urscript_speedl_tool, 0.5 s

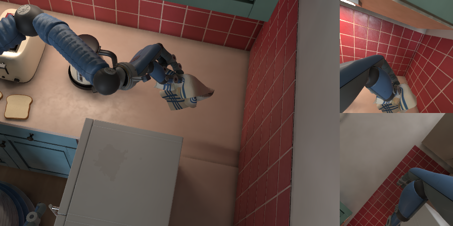R -177 1102 162, 68 4 73, 73 -16 -67, 154, tips 26 -17 196, 37 167 199, 7 168 200, -22 168 194. L 146 1230 735, 74 67 -3, -7 4 -100, 0, tips 27 -61 196, 32 -87 199, 11 -72 101, -18 -69 90. Camera 2471, 9 90 43, 100 -10 0

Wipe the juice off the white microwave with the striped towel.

speedl(in_tool([0.000, 0.000, 0.000, 0.00, 0.00, 0.00]), a=5) # right
rq_move(0) # right
set_thumb([0.000, 0.000, 0.000]) # right
set_index([0.000, 0.000, 0.000]) # right
set_middle([0.000, 0.000, 0.000]) # right
set_ring([0.000, 0.000, 0.000]) # right
speedl(in_tool([-0.098, -0.103, 0.188, 0.21, -0.01, -0.20]), a=5) # left
rq_move(255) # left
set_thumb([0.000, 0.000, 0.000]) # left
set_index([0.000, 0.000, 0.000]) # left
set_middle([0.000, 0.000, 0.000]) # left
set_ring([0.000, 0.000, 0.000]) # left
